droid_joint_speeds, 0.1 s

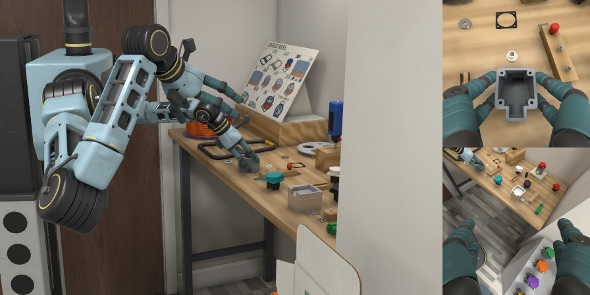R joints 9 59 39 142 -75 95 -100, 353 -240 336, 52 53 -67, 81 -56 19, 112, tips 19 -66 131, 19 66 131, -19 66 131, -19 -66 131. L joints -4 54 -7 118 -149 64 -54, 508 353 38, 63 6 -78, 10 -100 0, 48, tips 19 32 130, 19 -32 131, -19 -32 131, -19 32 131. Torso joints 664. Base. Camera 309 -1365 575, 6 96 -28, 100 -6 -1

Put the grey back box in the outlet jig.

[0.00, 0.00, 0.00, 0.00, 0.00, 0.00, 0.00, 0.00, 0.000, 0.000, 0.000, 0.000, 0.000, 0.000, 0.000, 0.000, 0.000, 0.000, 0.000, 0.000, 0.01, 0.04, 0.04, 0.05, 0.06, 0.06, 0.00, 0.71, 0.000, 0.000, 0.000, 0.000, 0.000, 0.000, 0.000, 0.000, 0.000, 0.000, 0.000, 0.000, 0.000, 0.000, 0.000, 0.00]
